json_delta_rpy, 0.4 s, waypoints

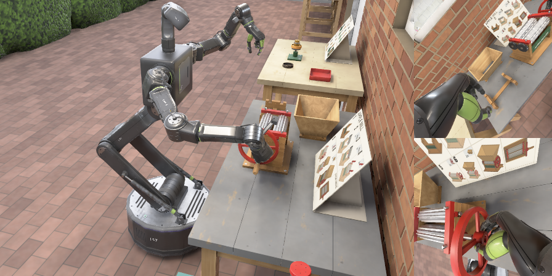R 530 -315 146, -39 83 -39, 70 -1 -72, 27, tips 16 26 124, 22 68 126, 5 69 125, -12 62 122, -28 63 109. L 388 324 352, -3 3 -100, -95 31 4, 19, tips 15 -23 124, 15 -71 125, 6 -44 74, -10 -40 66, -21 -39 60. Base. Camera 669 -1642 925, -23 84 -49, 96 27 2

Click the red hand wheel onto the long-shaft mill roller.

{"right": {"position": {"x": 1.6, "y": 14.9, "z": 3.4}, "rotation": {"roll": 0.0, "pitch": 0.0, "yaw": 0.1}, "grip": 0.13, "thumb": {"thumb_x": 6.1, "thumb_y": 41.2, "thumb_z": -20.0}, "index": {"index_x": -2.3, "index_y": -28.8, "index_z": -12.0}, "middle": {"middle_x": 0.3, "middle_y": -17.4, "middle_z": -7.4}, "ring": {"ring_x": 0.0, "ring_y": -0.1, "ring_z": 0.0}}, "left": {"position": {"x": -0.1, "y": 0.3, "z": -0.1}, "rotation": {"roll": -0.1, "pitch": 0.0, "yaw": 0.0}, "thumb": {"thumb_x": -0.1, "thumb_y": -0.1, "thumb_z": 0.0}, "index": {"index_x": -0.2, "index_y": 0.3, "index_z": 0.0}, "middle": {"middle_x": -0.1, "middle_y": -0.2, "middle_z": 0.3}, "little": {"little_x": 0.2, "little_y": 0.0, "little_z": 0.1}}}
